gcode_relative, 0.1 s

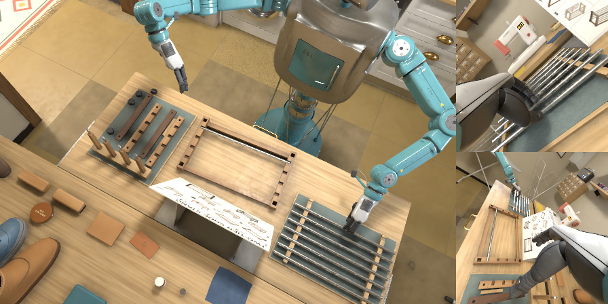R 571 -351 352, 0 0 -100, 42 91 0, 96, tips 15 -12 123, 21 106 124, 4 106 125. L 578 419 61, 28 2 -96, -95 -10 -28, 20, tips 15 -29 124, 21 -65 125, 5 -64 125. Base. Camera 1100 150 1271, -38 -20 -90, -55 84 5

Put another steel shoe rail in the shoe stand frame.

T2 G91 G1 X2.2 Y-0.3 Z-7.1 A0.3 B0.4 C0.0 S20.3
